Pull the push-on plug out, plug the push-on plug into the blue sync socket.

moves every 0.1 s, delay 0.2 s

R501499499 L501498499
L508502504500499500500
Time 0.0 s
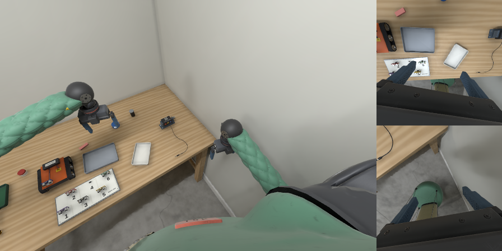C552 R546679347500600500596500529110e618669254 L400648366500600500596500529110e325596265

L518507512500498500495
L528512520500497500500
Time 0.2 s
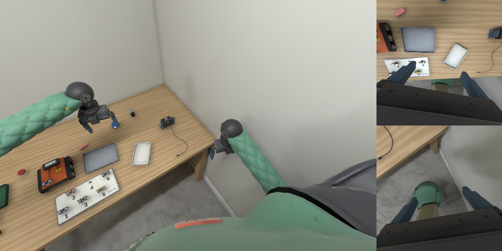C552 R546679347500600500596500529110e618669254 L400648366500600500596500529110e325596265

L535515526500496500500
L539517529500496501500
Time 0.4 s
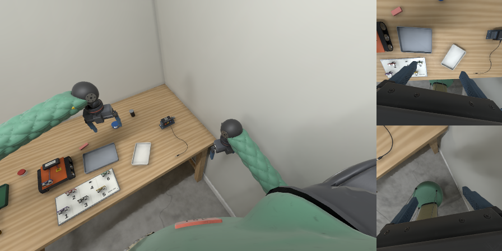C552 R546679347500600500596500529110e619669254 L404650370500600500595500531105e327598269

L539517529501496501495
L539518528501496500500
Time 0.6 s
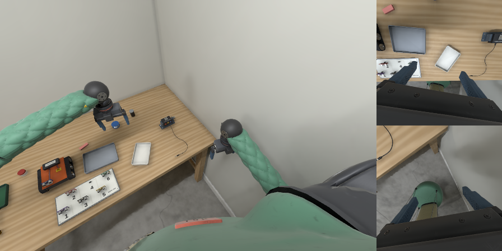C552 R546679347500600500596500529110e618669254 L412654376500600499594500534105e332602275

L539519527501496500497
L537518527501496500500
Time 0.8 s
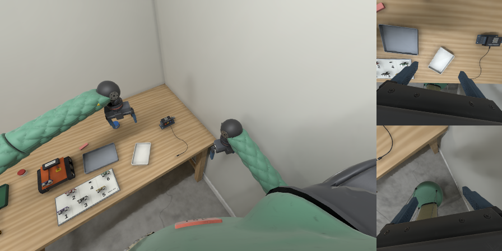C552 R546679347500600500596500529110e618669254 L420658382500600500593500537100e338605283

L538519528501496500497
L537521528500496500500e540517531
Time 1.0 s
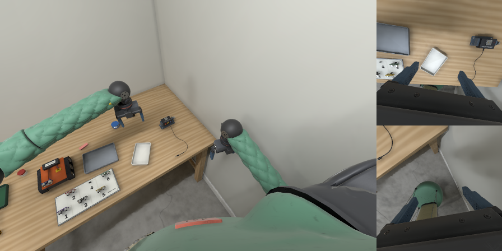C552 R546679347500600500596500529110e618669254 L428663388500600500592500539097e345608290

L536521528500496500500e541516529
L536522527501496500500e542514528
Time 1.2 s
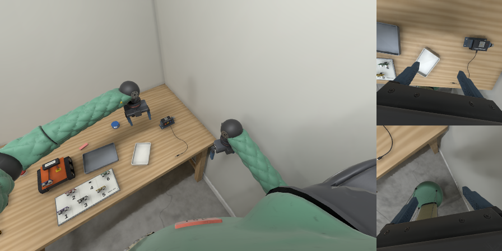C552 R546679347500600500596500529110e618669254 L436667394500600500591501542094e352611297

L535523526501496500495
L536525526501496500500
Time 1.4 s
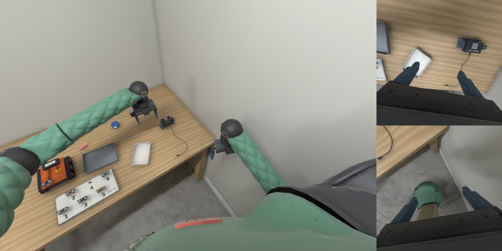C552 R546679347500600500596500529110e618669253 L444672400500600499589501545094e361615303

L533525525501496500497
L532529524501496500500
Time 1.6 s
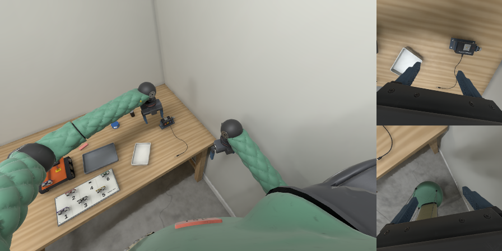C552 R546679347500600500596500529110e618669253 L452678406500600499588501548089e369617308

L530533523501495500500
L523530517501496499500e539512513
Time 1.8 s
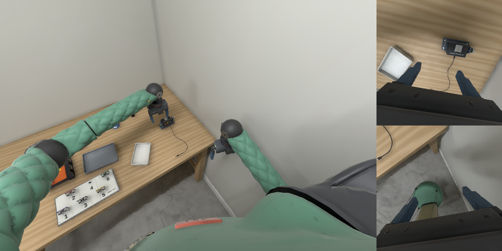C552 R546679347500600500596500529110e618669253 L459684412499600499586501550086e378619313

L514526510501498499500e530512507
L506518504501499500500
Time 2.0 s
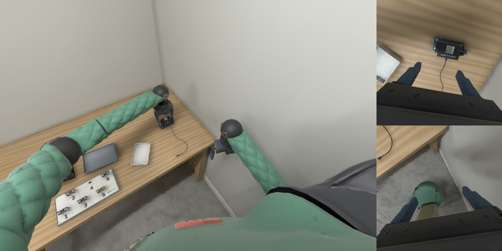C552 R545679347500600500596500529110e618669253 L464689416499600499585501553086e386621317

L501510501
L500505499
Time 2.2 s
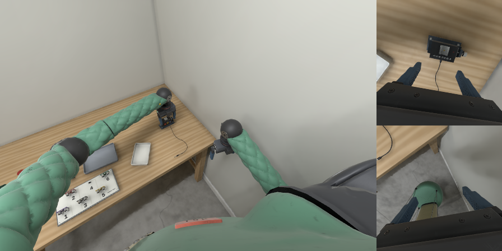C552 R545679346500600500596500529110e617669253 L467696418500600499584501554086e392623318

hold
hold
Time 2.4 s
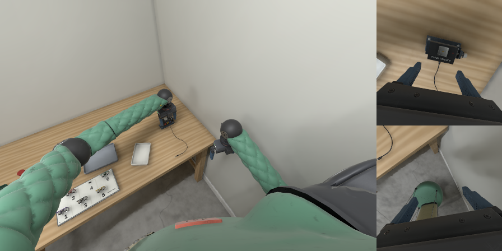C552 R545679346500600500596500529110e617669253 L468698419500600500584500555086e394624318

L499498499
hold
hold
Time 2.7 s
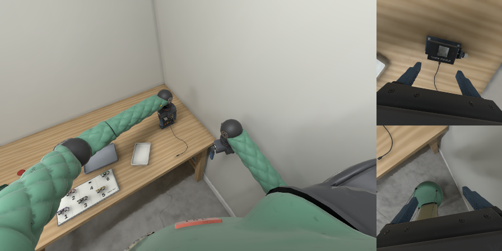C552 R545679347500600500596500529110e617669253 L468699419500600500584500554086e394624318

L498497498
hold
L499497498
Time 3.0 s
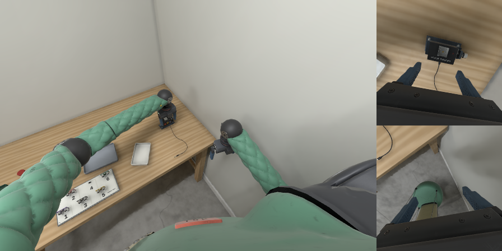C552 R545679347500600500596500529110e617669253 L468699419500600500584500554086e394624318

hold
hold
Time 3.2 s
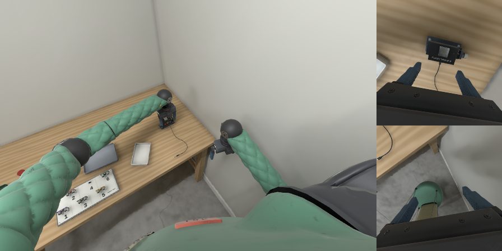C552 R545679347500600500596500529110e617669253 L467698419500600500584500554086e393624318

L499506499500500500469
L499513500500499500460
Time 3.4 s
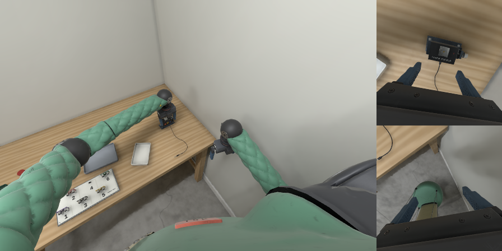C552 R545679347500600500596500529110e617669253 L468698419500600500584500554086e393624318

L499516500500499500460
L499516501501500500460
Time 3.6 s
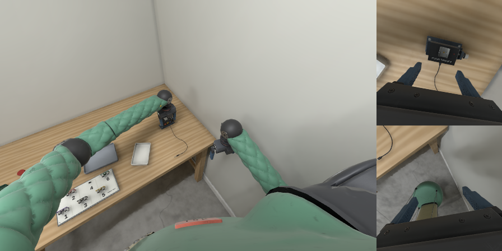C552 R545679347500600500596500529110e617669253 L468700419500600500584500555074e394624318

L499512500501500500474
L499508499
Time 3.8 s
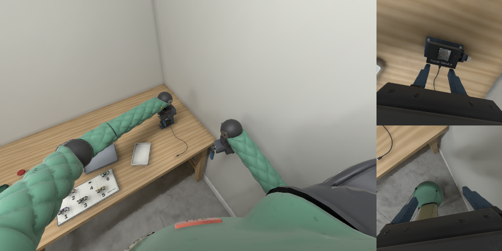C552 R545679347500600500596500529110e617669253 L468703419500600500583501555044e395626318

hold
hold
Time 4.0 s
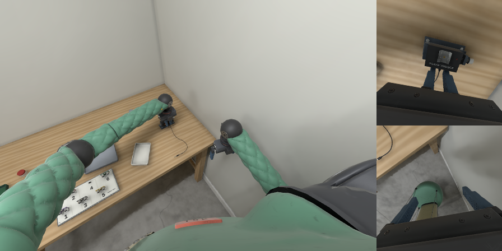C552 R545679347500600500596500529110e617669253 L467707419500600500583500555018e396626317

L499498499500500500482
hold
